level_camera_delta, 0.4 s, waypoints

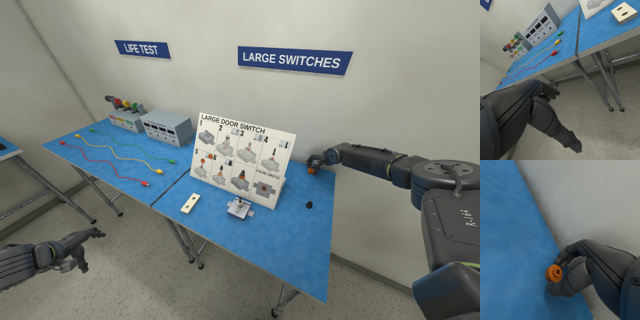R 346 548 560, 0 100 0, -8 0 100, 35, tips 13 15 104, 20 63 105, 5 63 105, -8 34 55, -17 33 50. L -454 530 190, 0 100 -1, 17 -1 -99, 81, tips 13 10 103, 18 -89 104, 3 -90 105, -11 -90 102, -24 -88 86. Base. Head -10 40. Camera 565, 0 65 76, 100 1 0

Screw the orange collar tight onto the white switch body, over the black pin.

R501503500500500500487t500506500i500492500m500492500l499500500 L500500500 B500500500 E500500
